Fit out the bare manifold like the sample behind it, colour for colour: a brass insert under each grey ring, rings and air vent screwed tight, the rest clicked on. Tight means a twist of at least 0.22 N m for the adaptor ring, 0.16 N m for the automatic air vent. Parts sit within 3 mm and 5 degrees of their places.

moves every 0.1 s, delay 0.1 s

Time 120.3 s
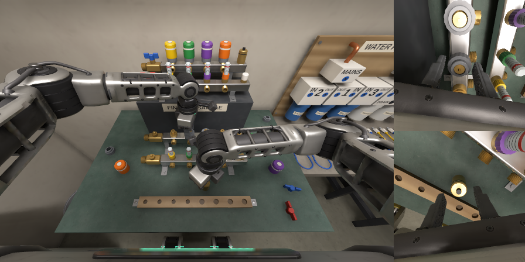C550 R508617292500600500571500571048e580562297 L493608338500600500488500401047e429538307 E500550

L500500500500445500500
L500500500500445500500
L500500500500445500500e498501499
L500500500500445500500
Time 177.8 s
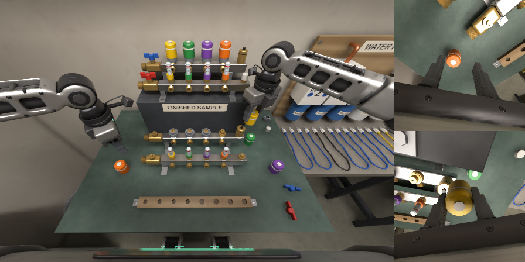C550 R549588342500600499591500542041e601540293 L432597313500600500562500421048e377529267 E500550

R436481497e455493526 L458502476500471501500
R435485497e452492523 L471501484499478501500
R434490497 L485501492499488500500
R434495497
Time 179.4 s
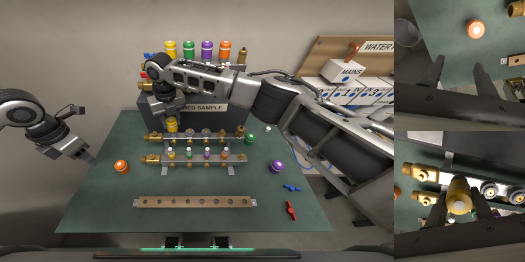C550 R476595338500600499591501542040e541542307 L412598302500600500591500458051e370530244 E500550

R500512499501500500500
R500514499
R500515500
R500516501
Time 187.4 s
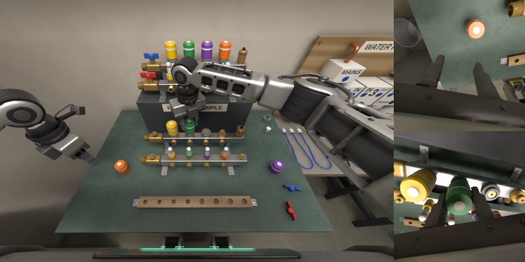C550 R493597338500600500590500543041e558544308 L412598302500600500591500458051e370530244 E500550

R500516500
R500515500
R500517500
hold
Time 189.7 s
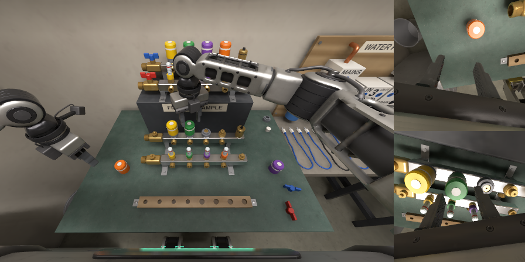C550 R495590337499600500591500542051e561540308 L412598302500600500591500458051e370530244 E500550

R550505484
R555511482
R556516481
R556518481499500499500e552504473
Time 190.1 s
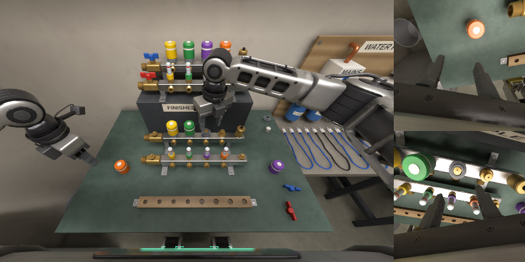C550 R515591330499600501591500542054e582543303 L412598302500600500591500458051e370530244 E500550

R556519481
R556520482
R556521482
R555522482500500500503
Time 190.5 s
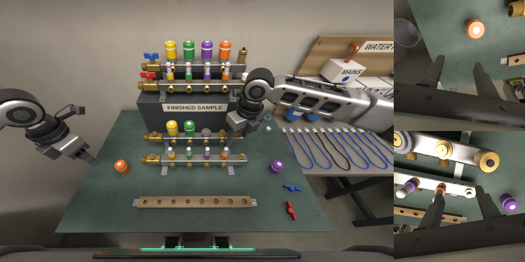C550 R540599322500600500591500542054e604545289 L412598302500600500591500458051e370530244 E500550

R554523482
R554523482
R551523484
R547522486
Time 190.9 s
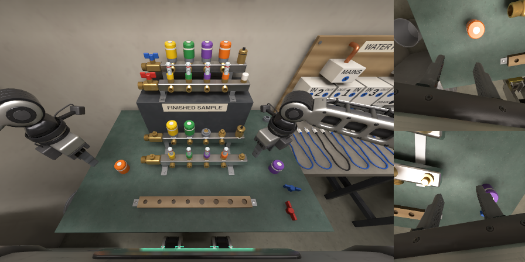C550 R564609314500600500591500542057e620544269 L412598302500600500591500458051e370530244 E500550

R537518489
R525513492
R512507496
R504502499
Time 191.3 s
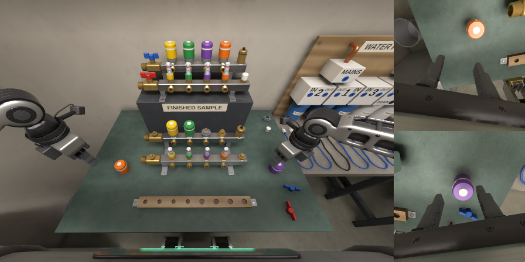C550 R580617309500600500591500542057e626541257 L412598302500600500591500458051e370530244 E500550

hold
hold
R499514501
R499528501e496507508
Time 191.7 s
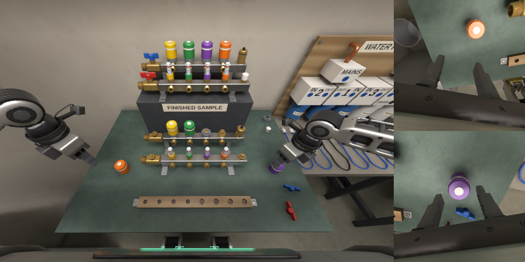C550 R581617309500600500591500542057e626541256 L412598302500600500591500458051e370530244 E500550

R500526500499500500500
R500515501
R499508500
R500503500500500500460
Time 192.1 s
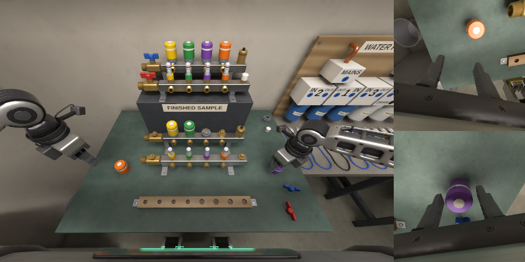C550 R581627309500600499591501542057e624544259 L412598302500600500591500458051e370530244 E500550

R501501500500500499460
R500500500500500500460
R500500500500500500490
R500498500500500500490
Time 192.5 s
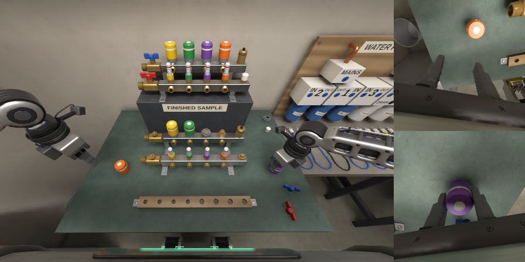C550 R581628309500600499591500542041e624544259 L412598302500600500591500458051e370530244 E500550

R496490501500500500490
R490479503
R478471508
R465467513
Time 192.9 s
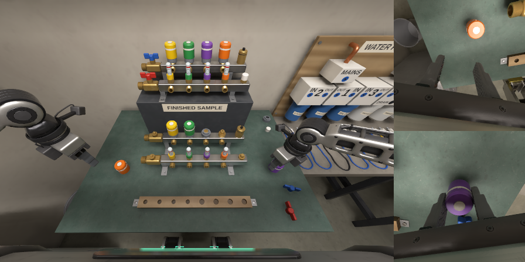C550 R579624310500600499591500542041e624543260 L412598302500600500591500458051e370530244 E500550

R456467516
R451470517
R449473519e472502543
R448475520e467500544
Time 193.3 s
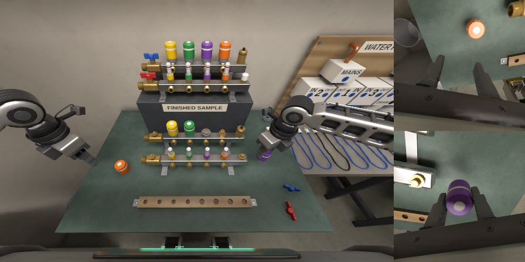C550 R561610316500600499591500542041e618545273 L412598302500600500591500458051e370530244 E500550

R447477520e463500542
R446479519e459499539
R446480520
R446483522
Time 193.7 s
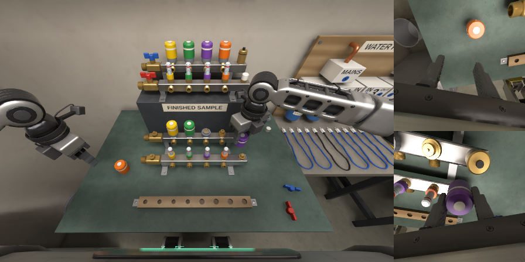C550 R538600325500600499591500542041e601545291 L412598302500600500591500458051e370530244 E500550

R449488522
R453492521
R465499518501500500500
R478505514
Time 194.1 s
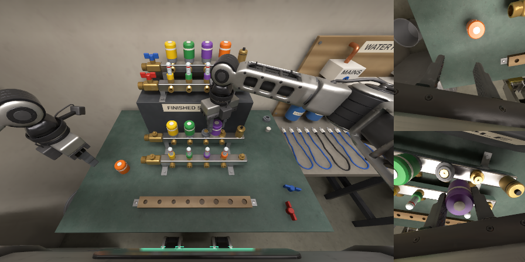C550 R515594334500600499591500542041e580544303 L412598302500600500591500458051e370530244 E500550

R491505507
R498502502
hold
hold
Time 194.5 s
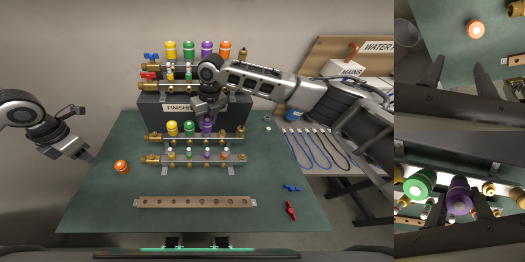C550 R509595338500600500591500542041e573544305 L412598302500600500591500458051e370530244 E500550

R501504500
R501508500
R500512500
R500514500501500501500
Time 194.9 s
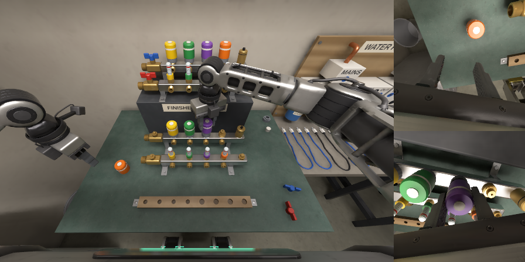C550 R510598338500600500591500542041e574545305 L412598302500600500591500458051e370530244 E500550

R500516500
R500515500500500500500
R500517500e500504499
hold
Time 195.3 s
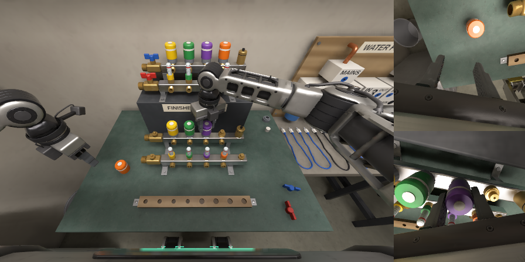C550 R509601339500600500591500542041e573547306 L412598302500600500591500458051e370530245 E500550

R501512500
R501506500
R500502500
R500499500
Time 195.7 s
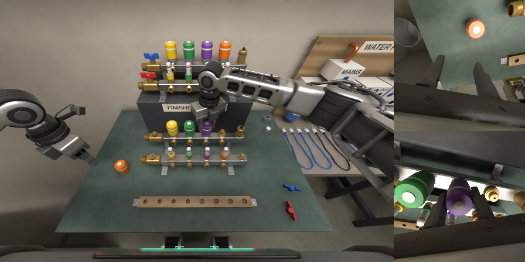C550 R510600338500600500591500542041e574546305 L412598302500600500591500458051e370530245 E500550

hold
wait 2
R500500500499500500510
R500501500
hold
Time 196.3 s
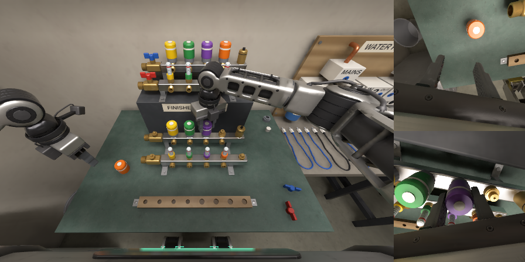C550 R510600338499600500591500542050e574546305 L412598302500600500591500458051e370530244 E500550

hold
R500498500
R500487500
R501476499
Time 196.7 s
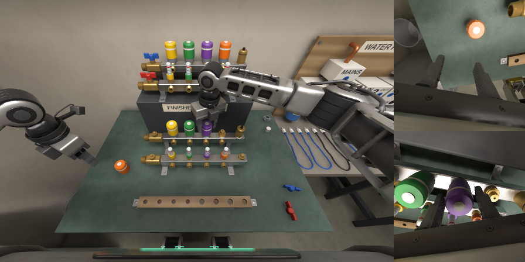C550 R510600338500600500591500542051e574546305 L412598302500600500591500458051e370530244 E500550

R504474496501502500500
R510479491500503500497
R523490481500505500500
R534501470500507500500
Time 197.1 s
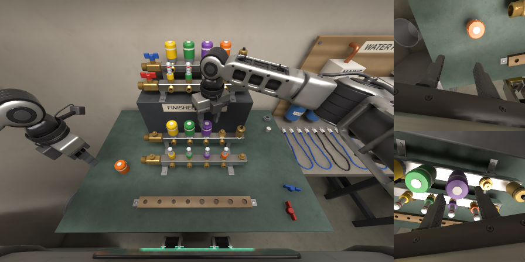C550 R512590336500600500592500540048e577542305 L412598302500600500591500458051e370530244 E500550

R542512463499508500500e547506477
R545518461499508500496e549506471
R546522460500507500500
R546523459499507500500
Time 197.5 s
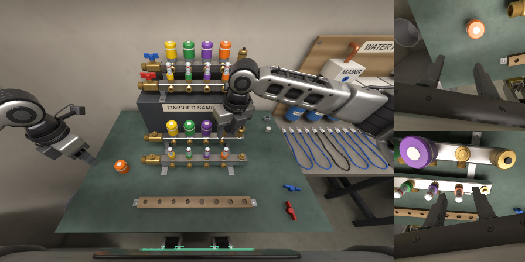C550 R529594321499600500596500530044e596544295 L412598302500600500591500458051e370530244 E500550

R545524459499507500500
R544525460500507499496
R544526460500507499500
R543526460499507500500
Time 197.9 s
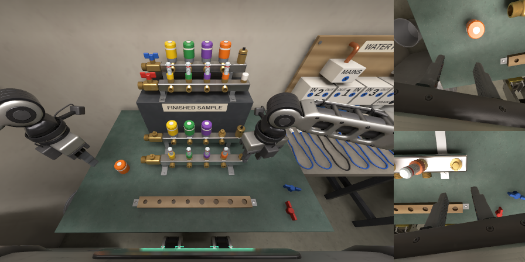C550 R549604303500600501598500519040e615546276 L412598302500600500591500458051e370530244 E500550

R543527460499506500500
R542527460500506500497
R539526460500506500500
R535523462500506500500
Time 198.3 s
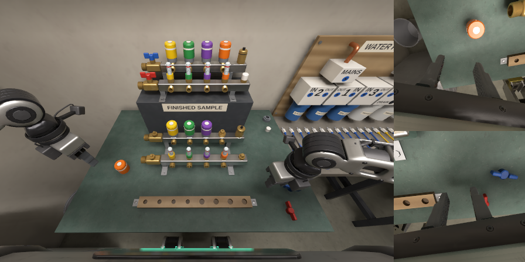C550 R567616286500600500600500509037e627540251 L412598302500600500591500458051e370530244 E500550

R527518469500505500500
R518513477499504500500
R508507488
R503502497
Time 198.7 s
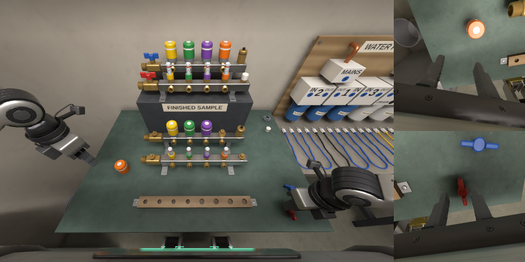C550 R579624272499600500600501502037e630531237 L412598302500600500591500458051e370530244 E500550

R500500500
hold
R500501500
R500508500500500499500
R500515500
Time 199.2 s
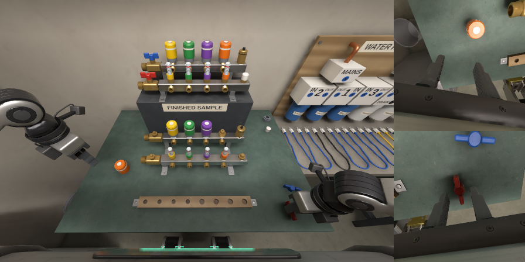C550 R580625271500600500600500501037e630531236 L412598302500600500591500458051e370530244 E500550

R500516500500499500500
R500513501
R500507500
R500503500501500500463
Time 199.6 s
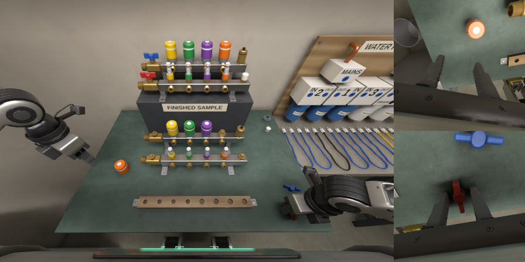C550 R580632271500600500600500502037e630535239 L412598302500600500591500458051e370530244 E500550

hold
hold
hold
R498499500499499500500
R492495503500494500500
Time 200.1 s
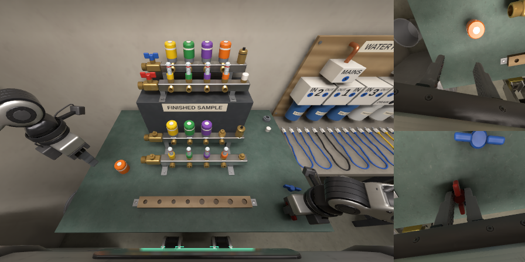C550 R580632271500600500600500502019e630535239 L412598302500600500591500458051e370530244 E500550

R482490507500488500500
R466488511500483499500
R451488515500480500500e487531543
R443487517500480500500
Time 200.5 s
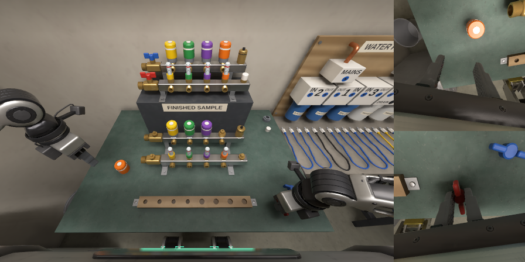C550 R569628275500600500597500522019e628540245 L412598302500600500591500458051e370530244 E500550

R440487517500480500500
R439488516500480500500
R439488517500481500500
R439488517500481500500e446519555
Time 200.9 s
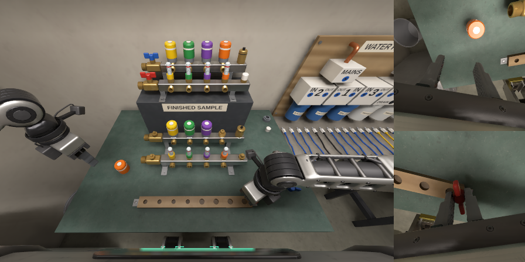C550 R543622282501600500586499551019e616555270 L412598302500600500591500458051e370530244 E500550

R438489517500481501500e442512549
R438489517500481501500e440507542
R438489517500482501500e439503535
R439490518500482500500
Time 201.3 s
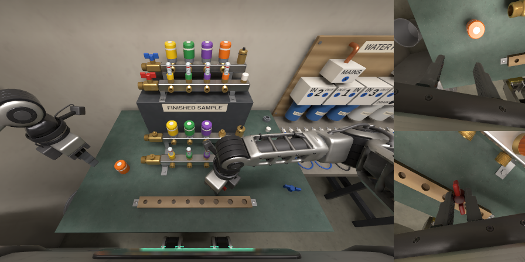C550 R516617290501600500568499573019e591562291 L412598302500600500591500458051e370530244 E500550

R439490519500482500500
R439490519500481501500
R439490520500481501500
R440491521501481501500
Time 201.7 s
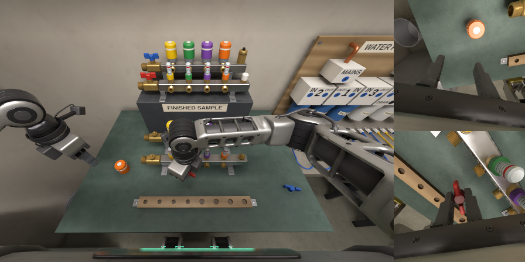C550 R489613298501600499545500589019e564560302 L412598302500600500591500458051e370530244 E500550

R441492523501480501500
R444494525500479501500
R449496526500480501500
R463499525501483501500
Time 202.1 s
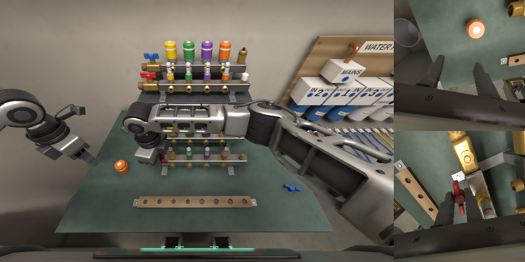C550 R464610308501600499516501599019e538555303 L412598302500600500591500458051e370530244 E500550

R479501521501487501500
R491502513501493501500
hold
R500501501501499500500
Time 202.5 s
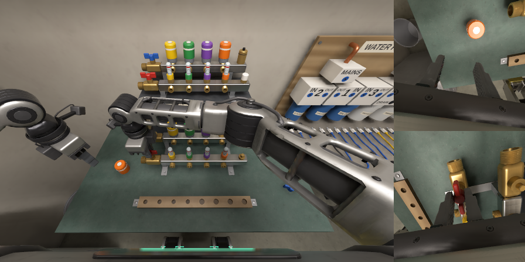C550 R455610315500600500501500600019e526551299 L412598302500600500591500458051e370530244 E500550

hold
hold
R501503500
R501506500499499500500
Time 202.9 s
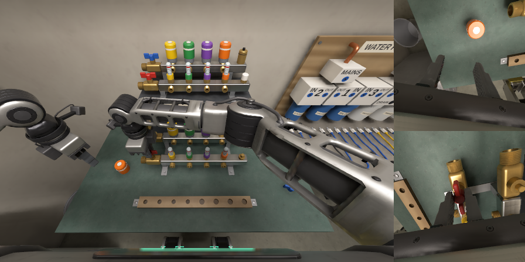C550 R455610315500600501500499600019e526551299 L412598302500600500591500458051e370530244 E500550

R500510500
R500512500
R500513500
R500512501
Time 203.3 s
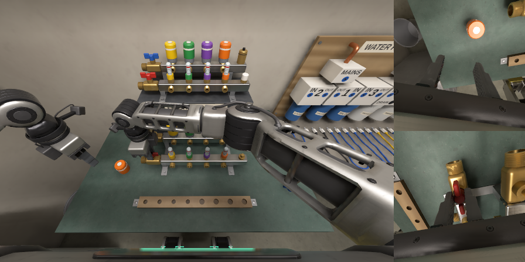C550 R456614315500600500499500600019e525553299 L412598302500600500591500458051e370530244 E500550

R500513501
hold
R501508501
R501503501
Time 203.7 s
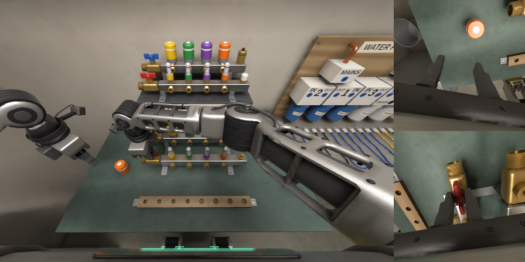C550 R455615316500600500498500600019e525554299 L412598302500600500591500458051e370530245 E500550

R501500501
R501498501
R500497501
Re500495501
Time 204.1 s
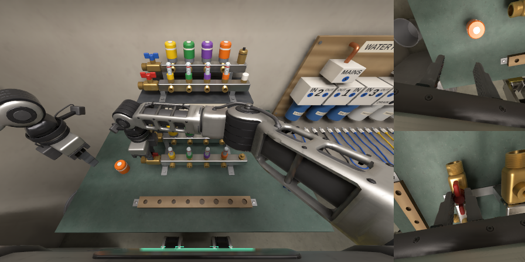C550 R456615315500600500499500600019e526553298 L412598302500600500591500458051e370530244 E500550

hold
hold
R501498501
R501500501500501500510
hold
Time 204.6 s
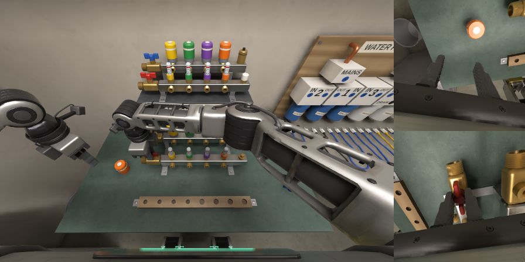C550 R456615315500600500499500600019e526553299 L412598302500600500591500458051e370530244 E500550

hold
hold
R500498499
R500489499
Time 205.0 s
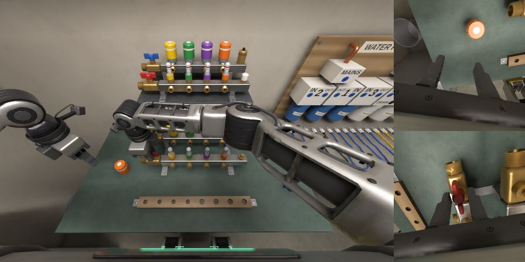C550 R456615316500600500499500600029e526553299 L412598302500600500591500458051e370530244 E500550

R501477500
R509468502500504500500
R521464504500509500500
R537467507500513500500
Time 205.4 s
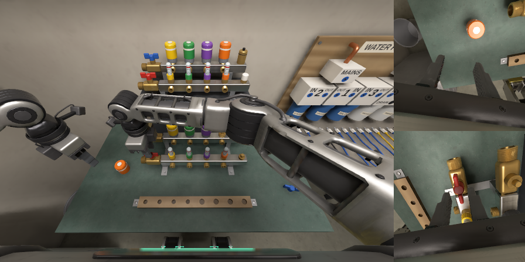C550 R457606316500600500502500600029e528549301 L412598302500600500591500458051e371530244 E500550

R549471511500515500503e549491515
R556477514499516500500e553491512
R559483515499515499500
R560488515499515499500
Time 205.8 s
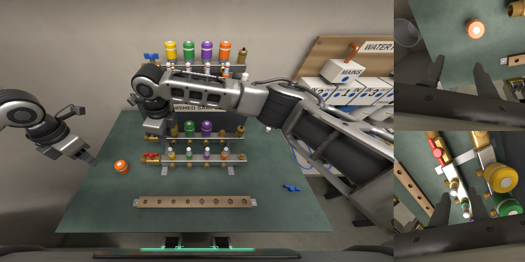C550 R477593320500600500523500597032e548545307 L412598302500600500591500458051e370530244 E500550

R560492516500515500500
R560496517500515500500
R560498517499514499503
R560500517499514499500
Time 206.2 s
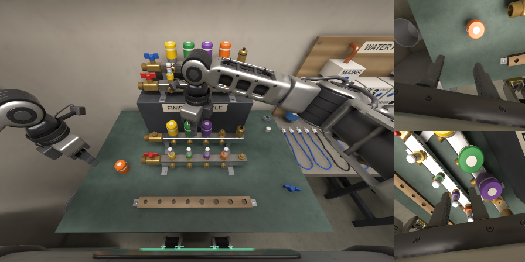C550 R503589327499600500544500590032e571545306 L412598302500600500591500458051e370530244 E500550

R560502518500514500500e545497483
R559505519500513500500e540496482
R559506519500513499500
R558509519500513499500
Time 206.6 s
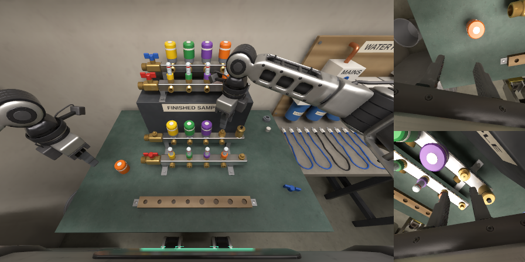C550 R529589335500600500562500578035e591544298 L412598302500600500591500458051e370530244 E500550

R557512520500513500500
R557515521500512500500
R556519521500512499503
R554522521500512499500
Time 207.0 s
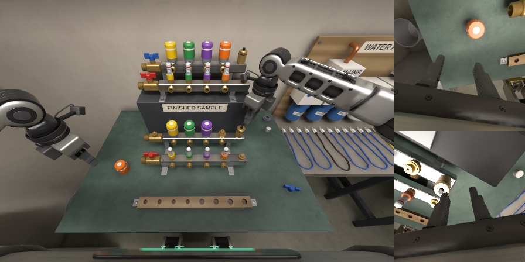C550 R555595344500600499576501565035e603545290 L412598302500600500591500458051e370530244 E500550

R552526521501512500500
R549531522501511500500
R545535523500510500500e494506503
R537538522500508500500
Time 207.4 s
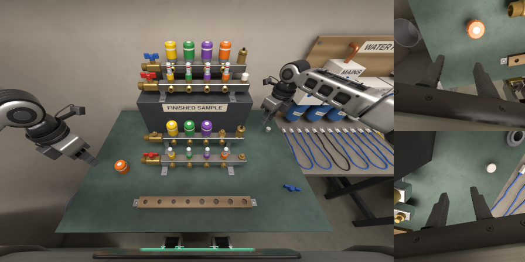C550 R578606353500600499587500550038e606547287 L412598302500600500591500458051e370530244 E500550

R530539521501506499500
R520535515
R511525511
R504513506
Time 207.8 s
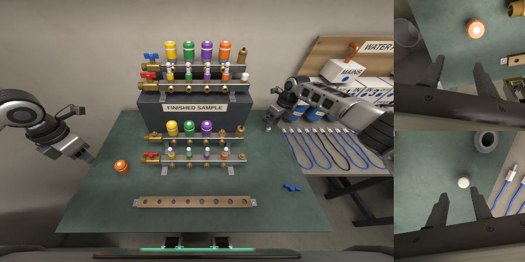C550 R592622361500600499591500542038e598552291 L412598302500600500591500458051e370530244 E500550

hold
R499500501
hold
R499501501
